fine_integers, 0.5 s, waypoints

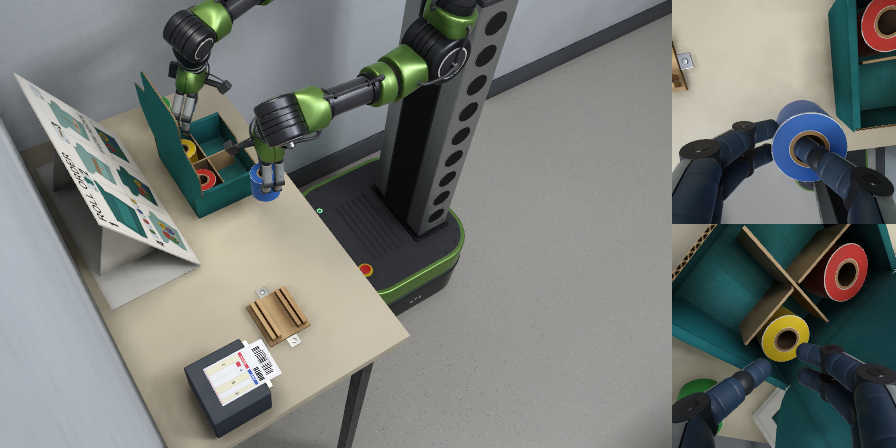R 573 -63 114, 35 16 -92, 59 73 36, 21, tips 0 -19 145, 12 19 146, -12 18 147. L 504 181 140, 7 3 -100, -25 -97 -4, 10, tips 0 14 145, 12 -13 146, -12 -13 147. Base. Camera 879 905 1152, -35 -46 -82, -84 54 6
57262,-6256,11388,9840,26535,4092,2069,0,-1933,14539,1151,1855,14649,-1152,1835,14667,50392,18097,13964,-30797,3962,-1030,971,0,1371,14499,1151,-1286,14636,-1151,-1333,14656,0,0,0

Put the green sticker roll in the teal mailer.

56852,-18391,10871,23724,17474,3081,2072,0,-1926,14543,1151,1867,14644,-1152,1793,14660,52030,2659,15505,-30397,1672,-1175,0,0,-232,13780,1152,-121,14170,-1151,44,14076,0,-7,-2
